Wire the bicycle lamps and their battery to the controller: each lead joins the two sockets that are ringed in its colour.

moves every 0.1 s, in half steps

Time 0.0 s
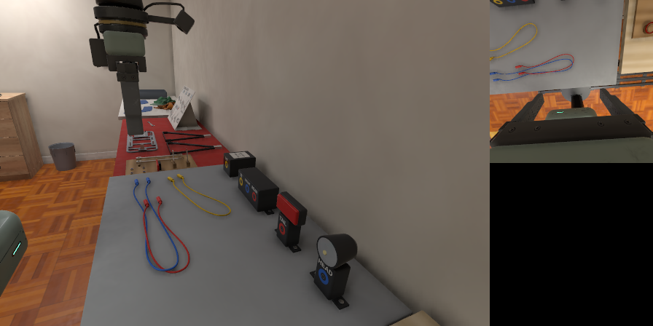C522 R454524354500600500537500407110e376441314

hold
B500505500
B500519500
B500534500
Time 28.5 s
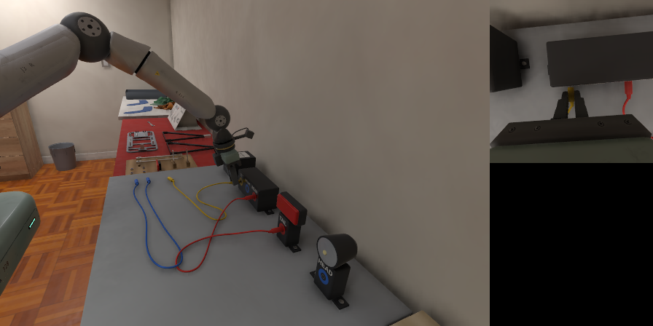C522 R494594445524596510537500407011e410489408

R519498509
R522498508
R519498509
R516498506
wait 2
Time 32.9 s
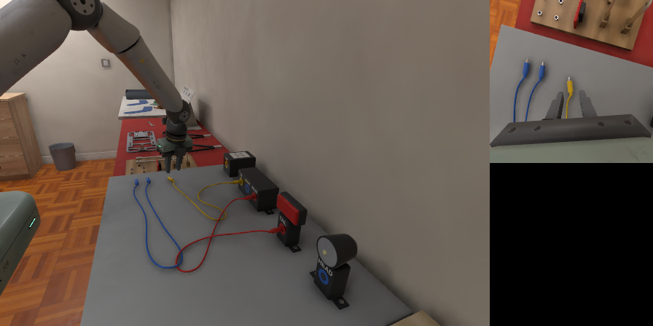C522 R437592461481596520573500568030e414474392

R492532503
R490538505
R492534506
R493530505
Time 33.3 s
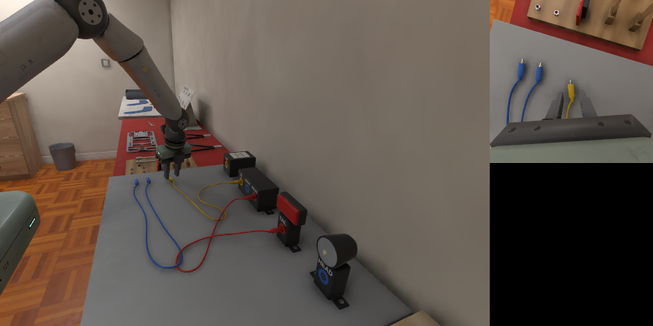C522 R435599462480596520572500569030e416478395

R496524505
R499514502
hold
hold
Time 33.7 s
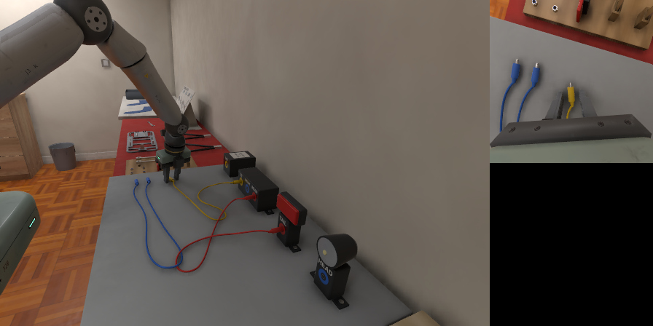C522 R434603463481596520572500569030e417481396

R500498500500500500470
hold
R500500500
hold
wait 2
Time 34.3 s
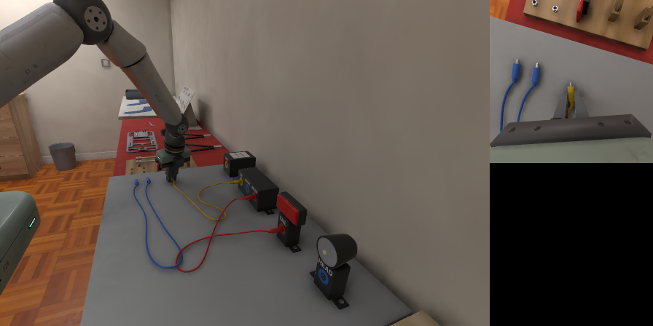C522 R434603463480596520572500569011e417480396

R502476501e483486498
R503452503500504500500e475472492
R508438507500520500500e473464485
R518440510500538500500
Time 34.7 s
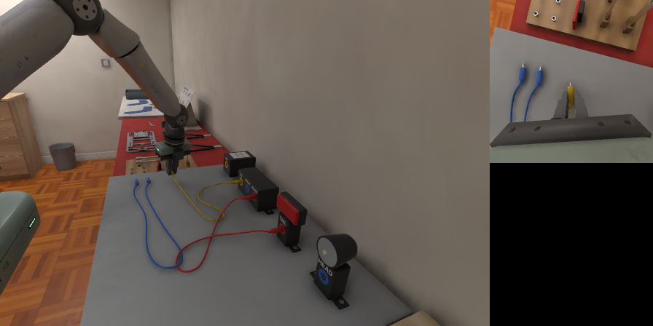C522 R435594464482596521577500564011e412475394

R524452512500550500500
R528468516500558500500
R531480516500560500500
R531486516500560500500
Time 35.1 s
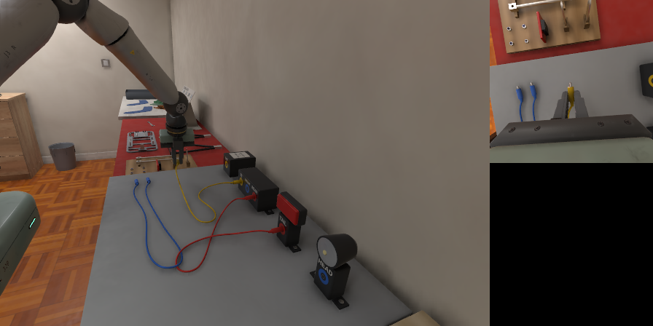C522 R441586467492596527596500527011e406471394

R529492515500560500500
R529496515501560498500
R531498513501560498500
R531500513500560500500
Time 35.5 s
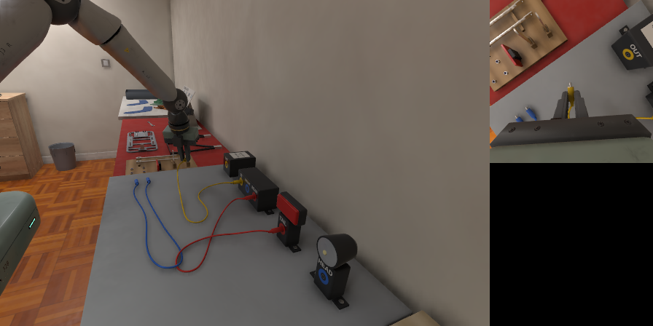C522 R448584470505596528598500481011e399472399

R531502513500560500500
R534504513500562500500e459528541
R535504514501562498500
R538508517501560498500
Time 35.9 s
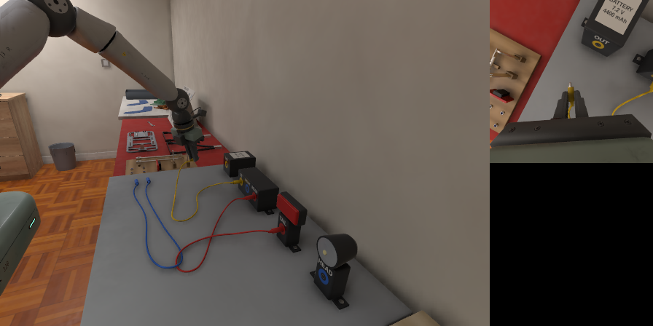C522 R456585473517596523579500438011e391478408

R544512517500560500500
R548518518500558500500
R552524519501548498500
R554530520501536498500
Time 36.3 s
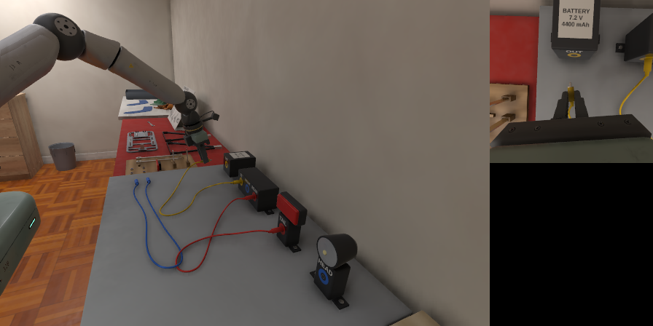C522 R466589477526596514546500411011e390491417

R547530516500522500500
R532524512
R516512506
hold
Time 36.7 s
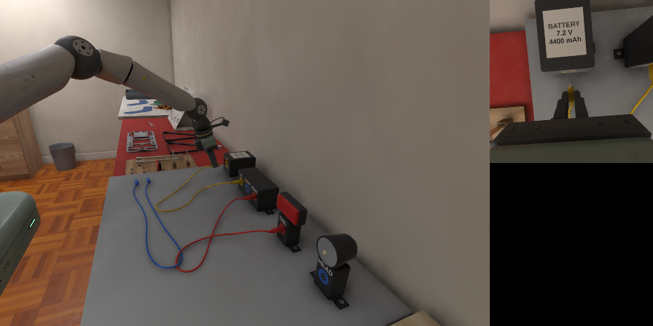C522 R474594480527596511537500407011e395500420

hold
hold
R509500505
R519500509499502502500
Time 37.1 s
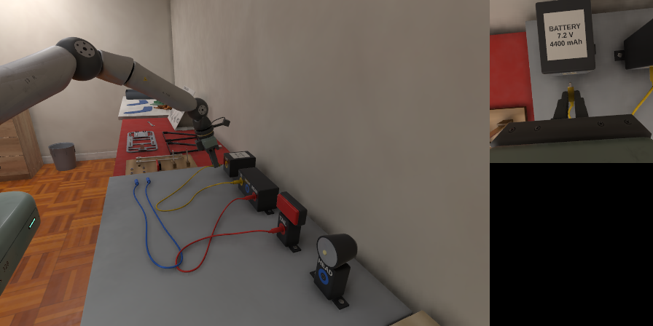C522 R475594481527596511537500407011e396501420

R520502507
R518502507
R515498507
R513500506
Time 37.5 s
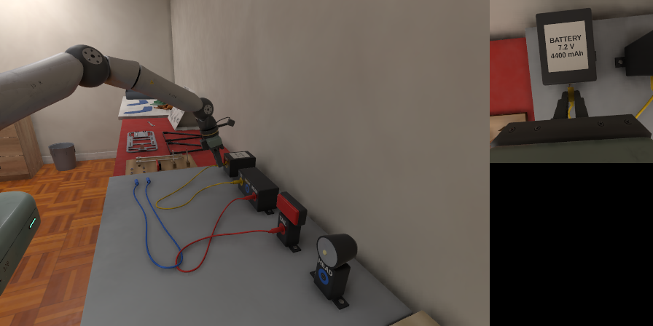C522 R478594482526596510537500407011e399505421

R515500505
R519498506
R522498508
R523498510
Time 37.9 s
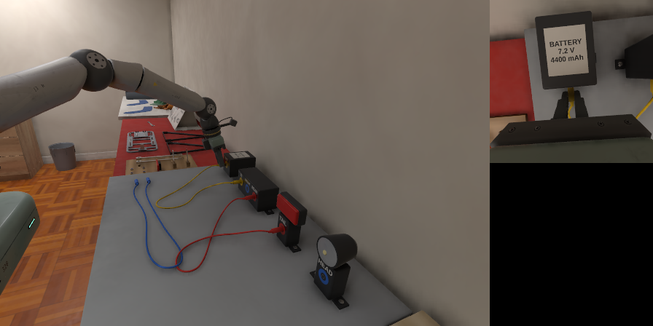C522 R480594483524597509537499407011e402507421

R523498510
hold
hold
R510498504
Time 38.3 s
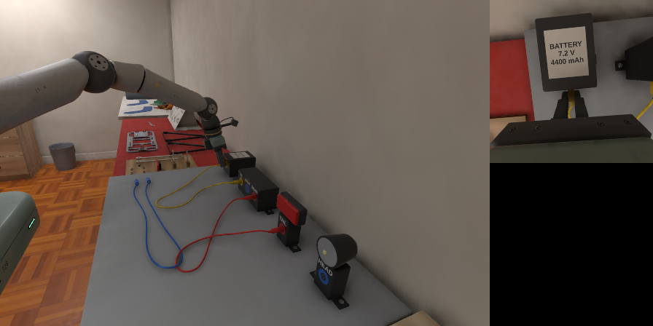C522 R480594483524597509537499407011e403508420

R505498504
R502498501
R500498500
hold
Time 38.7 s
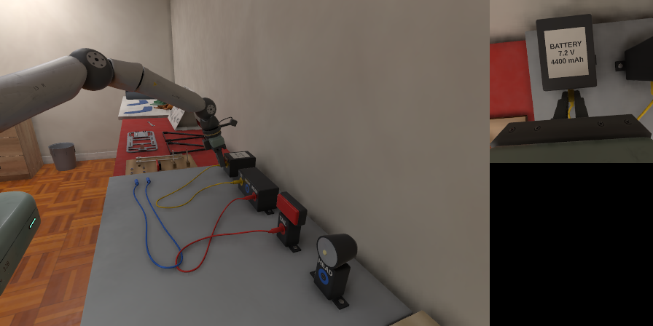C522 R480594483526596510537500407011e402506420

hold
R500498500500500500519
hold
hold
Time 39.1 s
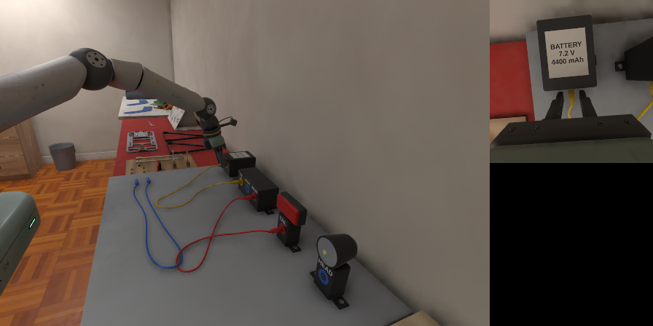C522 R480594483526596510537500407030e401506420

hold
R491490498500498500500
R482470493500496500500
R466456487500486500500e467446490
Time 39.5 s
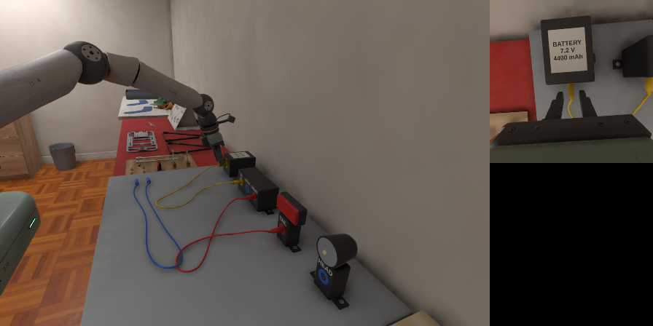C522 R478589482526596511540500408030e400503420

R446460480500470500500e459426480
R430468474500456500500e462414467
R423478470500446500500
R420488470499440502500
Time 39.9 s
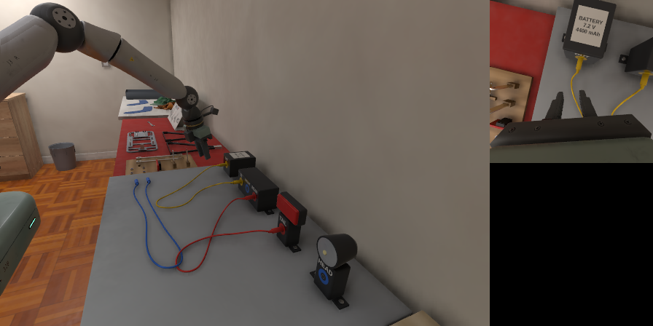C522 R462583476520596520569500428030e392485413

R420494470499438502500
R423498470500438500500
R424500469500440500500
R423502470499440502500
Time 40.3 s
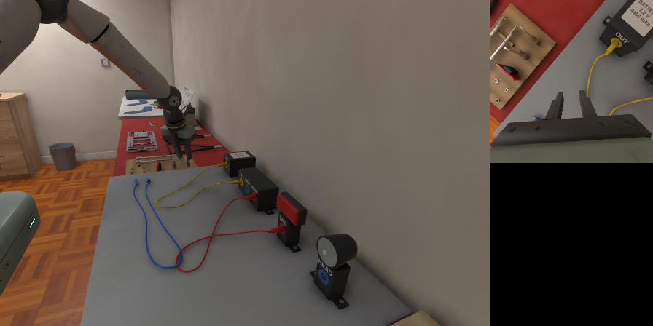C522 R444583469509596527595500467030e392471401

R423504470499438502500
R424508469500438500500
R424510469500438500500e511478469
R427516468499440502500
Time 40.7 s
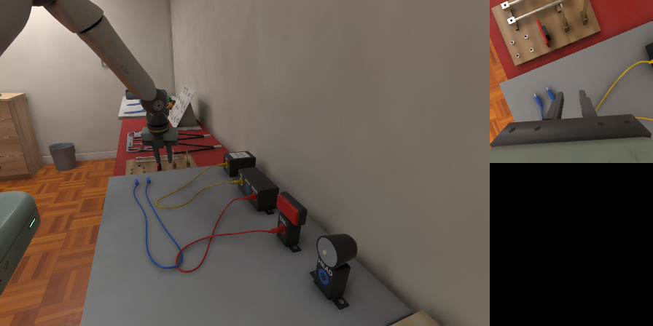C522 R427585462496596528599500514030e395465393

R428522470499444502500
R444528476500454500500
R465532486500470500500
R484526491499486502500
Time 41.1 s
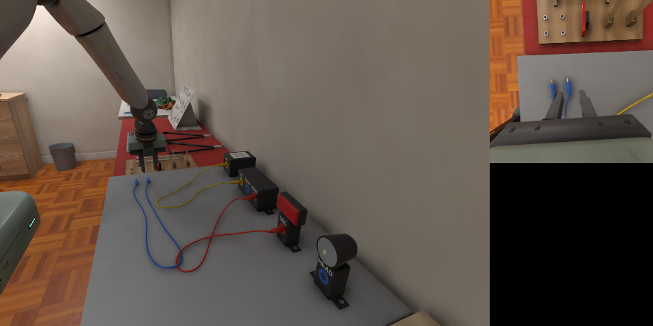C522 R417591458488596525590500543030e399464391

R494512498
hold
R500500500500500500500
hold
R499508502
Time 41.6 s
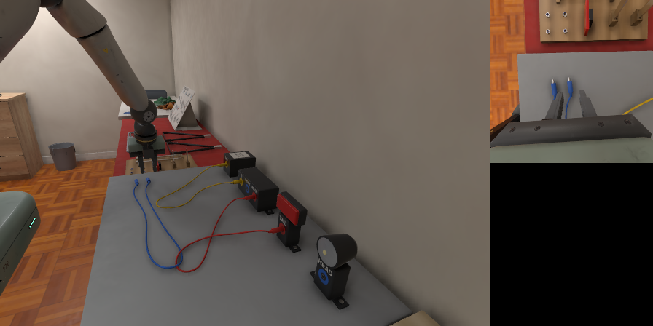C522 R417592457488596525590500544030e400465391

R495526503500496500500
R493536505
R495536506500498500500
R496532507
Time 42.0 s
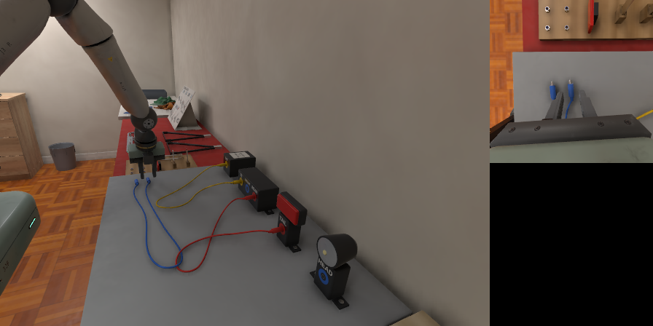C522 R415598458487596525589500546030e402469394

R498528506500498500500
R497518503
R499508502
hold
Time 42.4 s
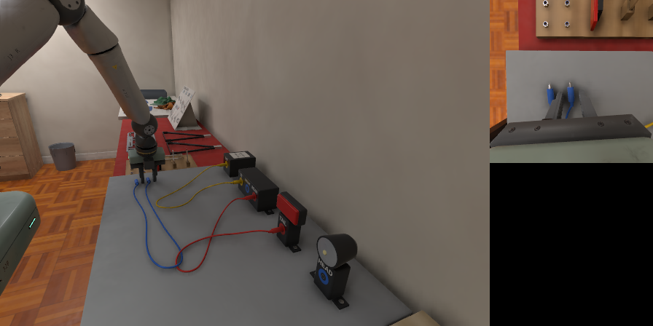C522 R415603459487596525589500546030e404472397

R500500500
R500500500500500500470
hold
hold
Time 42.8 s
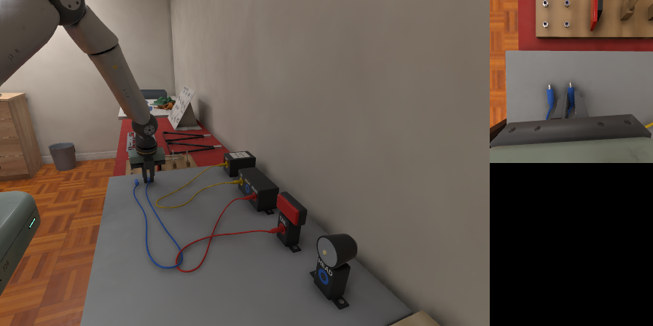C522 R415603459487596525589500546011e404472397

hold
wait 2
R501476498500502500500
R505452497500504500500
R519442490500514500500
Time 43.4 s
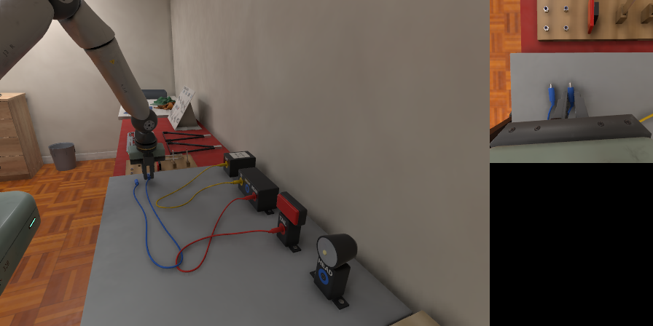C522 R415597459488596525589500545011e402469394

R537444482500528500500
R558452473500540500500
R571466466500550500500e483478480
R580478463500556500500
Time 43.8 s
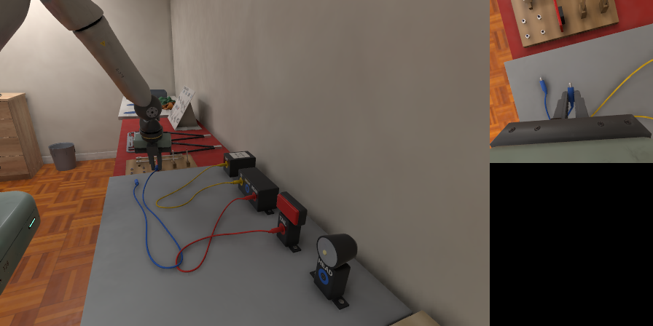C522 R427587453495596528599500517011e398462388

R581484462500558500500
R585490460500560500500
R586496458500560500500
R586500458498558499500
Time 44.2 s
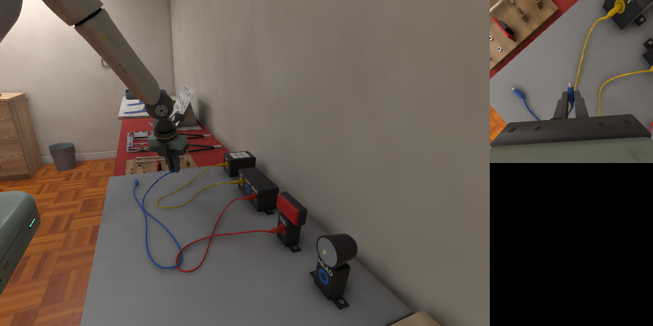C522 R446585445507596527596501472011e398461386

R586500458498558499500
R585502460501558498500
R585506460501558498500
R584508464500554500500
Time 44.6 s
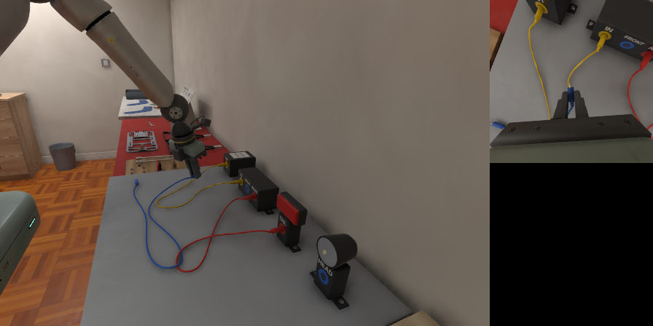C522 R465585435519596521574500433011e400464390

R580510469498550499500
R578514475498544499500e513540537
R572518481500536500500e520544535
R566522488500528500500
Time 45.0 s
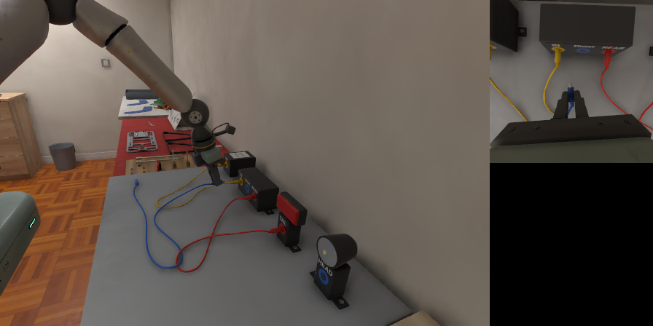C522 R482588430525596513547500412011e403473398

R562526496501522498500
R548526502501512498500
R533522508500504500500
R516512506
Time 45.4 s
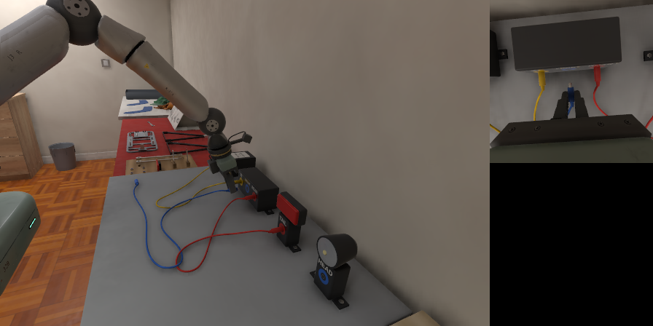C522 R493594430526596511537500407011e410481402

hold
hold
hold
R509500505
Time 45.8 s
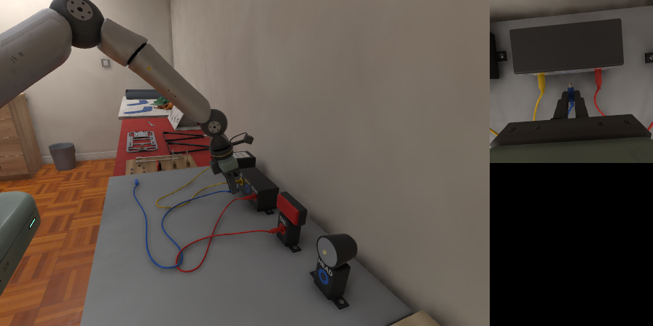C522 R494594430526596511538500407011e410482402

R518500507
R520500507
R518500507
R515500507
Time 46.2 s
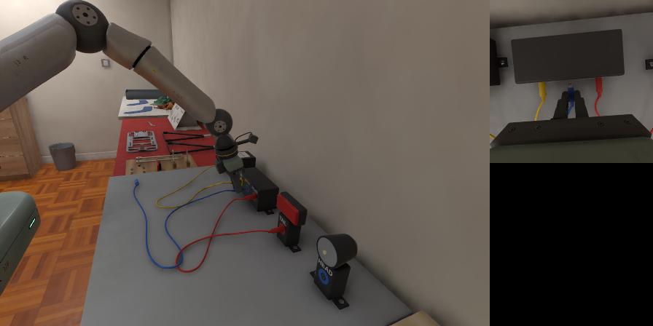C522 R498594432526596511538500407011e412485403

R513498506
R515498505
R518498507
R519498509
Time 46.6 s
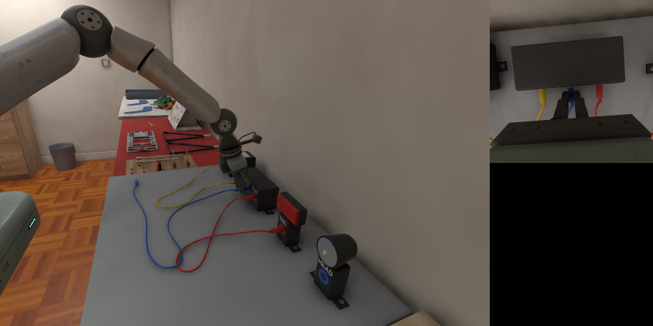C522 R500594433525596510538500407011e414487403

R521498510
hold
hold
R510498504
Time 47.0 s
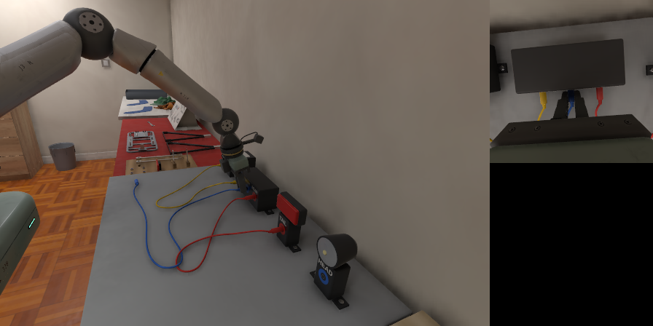C522 R500594433524597510537500407011e415488404

R504498501
R502498501
R500498500
R498498499
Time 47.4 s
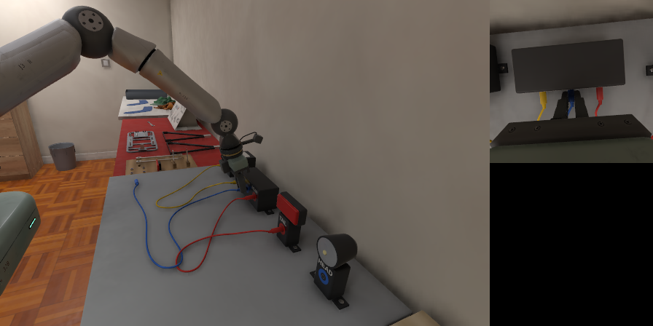C522 R501594433526596511538500407011e414487403

hold
hold
R500500500
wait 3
R500500500500500500519
hold
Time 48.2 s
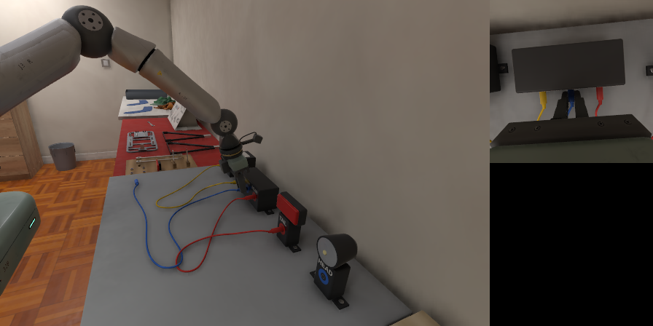C522 R501594433526596511538500407019e414487403

hold
hold
R494492498
R483472496500498500500
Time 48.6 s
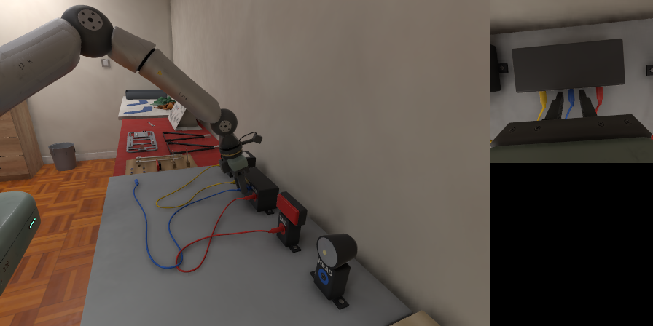C522 R500594433526596511538500407030e414486403

R463456497500492500500
R441458504500478500500
R423468513500466500500
R413478518500458500500
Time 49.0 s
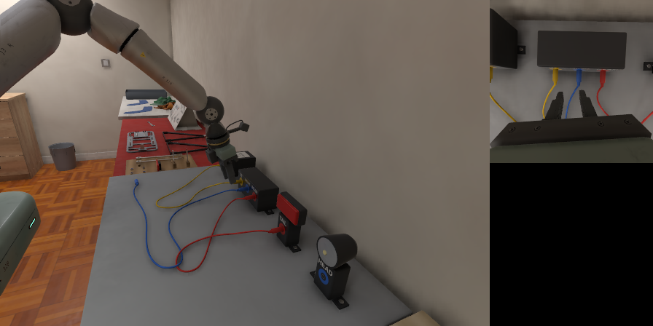C522 R488585433525596515551500414030e406475398

R407486522499452502500
R402492524499450502500
R398496526500446500500
R396498526500444500500e477470472
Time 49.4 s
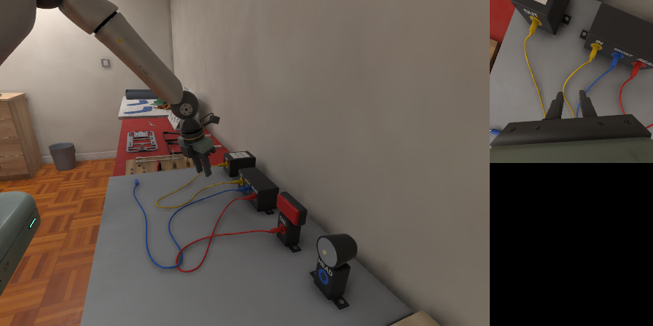C522 R466583439517596523580500440030e401465390

R394500528499444502500
R391502528499442502500
R393504526499442502500
R394504525500442500500
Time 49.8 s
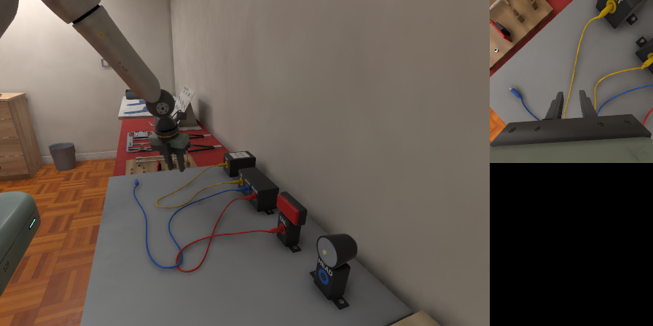C522 R443583445506596527598500481030e397460385

R396506526500444500500
R400508524499446502500
R404514523499448502500
R411520521502452501500
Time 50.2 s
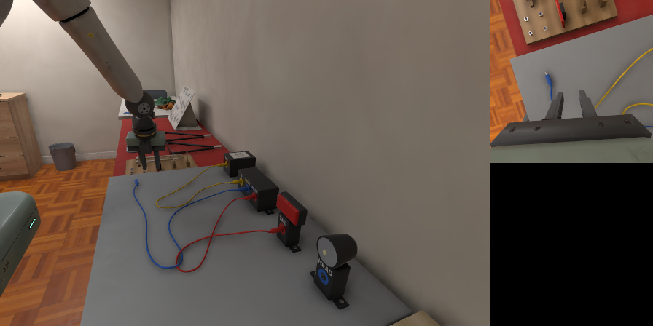C522 R420585450494596527597499523030e395459384

R425526517502460501500
R451532511499474502500
R474528506499486502500
R489516504500494500500
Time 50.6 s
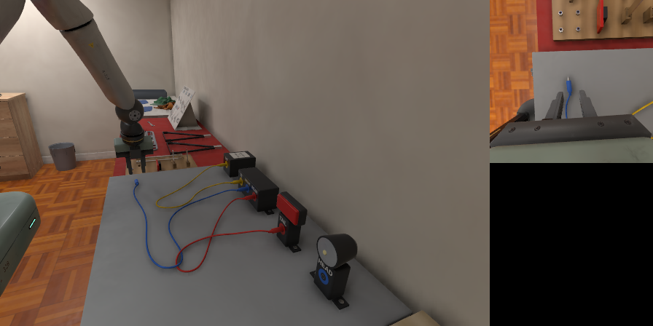C522 R408591453488596524590500544030e396462388

hold
hold
hold
R497516500500498500500
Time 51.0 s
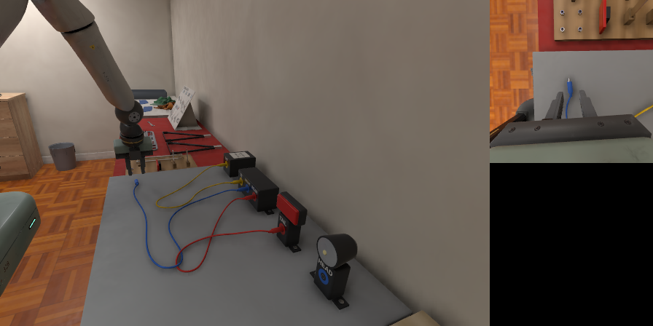C522 R408592453488596525590500544030e396462389

R495532503e511518520
R495538506500498500500e513522525
R495534506e513522522
R496530505e511520518
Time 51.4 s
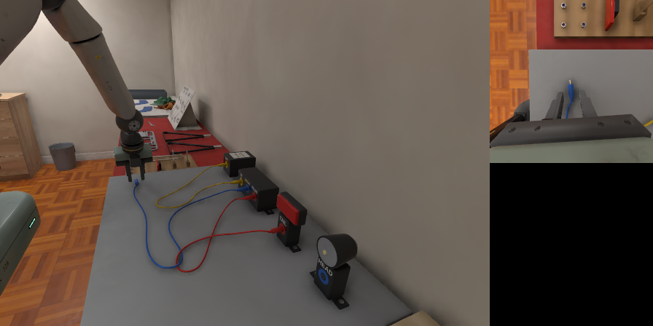C522 R406599454488596524589500546030e399467393

R498524506e509516513
R499512504e505510507
Re500502503
R500500500500500500470
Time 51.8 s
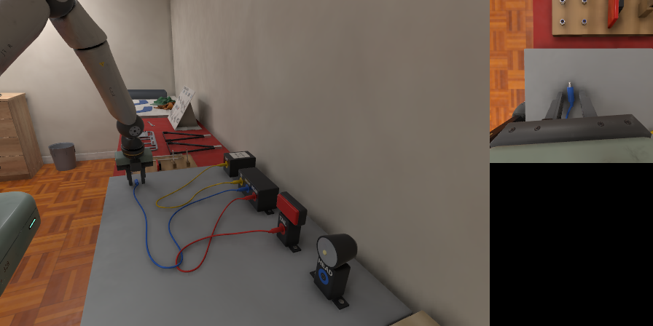C522 R406603455488596524589500546030e400469395

hold
hold
hold
hold
hold
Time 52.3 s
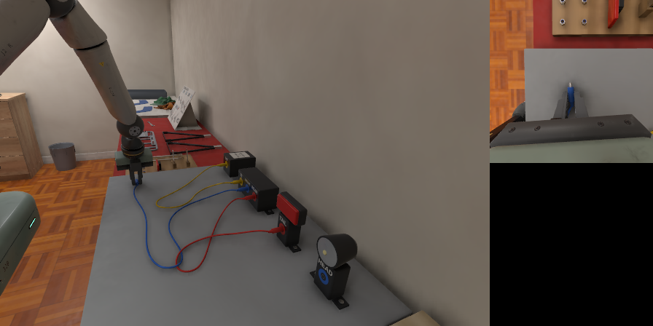C522 R406603455488596524589500546011e400469395

R501474498
R505448494500502500500
R518438479500508500500
R536442462500516500500
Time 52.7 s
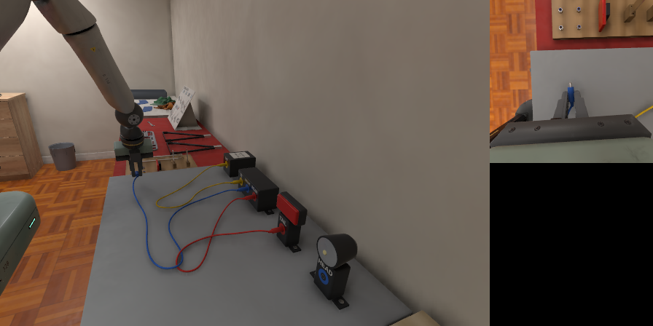C522 R409592452489596525591500542011e397463389

R551454447502522501500
R559468438499526502500
R567480431499528502500e504478459
R570486428500528500500
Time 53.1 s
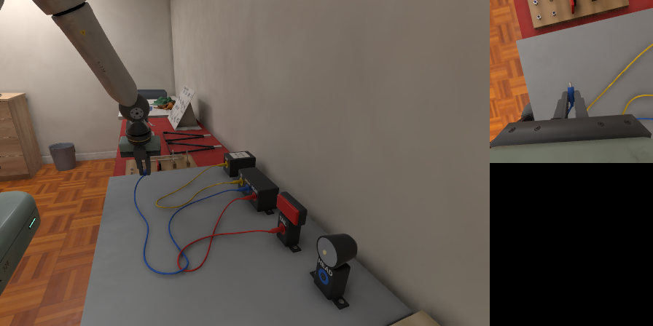C522 R423585437493596527597500522011e397456378

R574494424500530500500
R575498422500532500500
R577498421500532500500
R576500418498532499500
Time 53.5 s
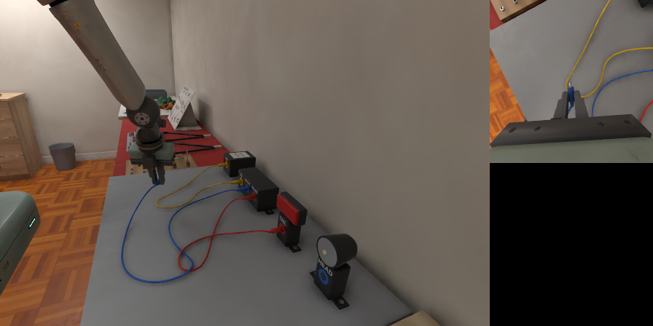C522 R440585420500596528600500498011e402454369

R578502419498534499500
R577502421500534500500
R578500419500532500500e520502477
R576500418500532500500
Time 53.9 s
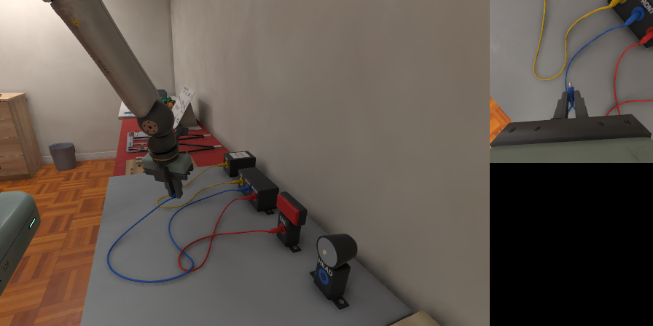C522 R457585402507596527596500473011e407454363

R575500419500532500500
R578500419498532499500
R577500421498534499500
R575500419500534500500
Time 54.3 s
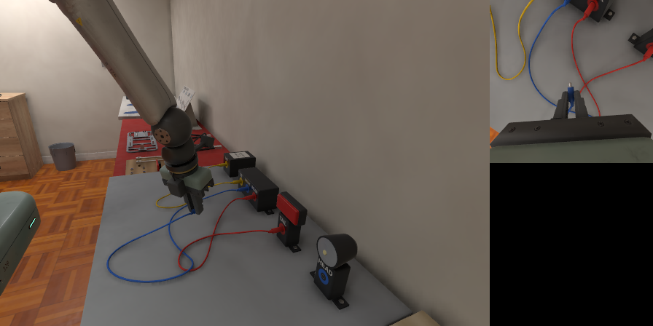C522 R474585384514596524586500449011e412455358

R576500418500532500500
R576500418500532500500
R578500419498532499500e532520493
R576502418498532499500e535522496
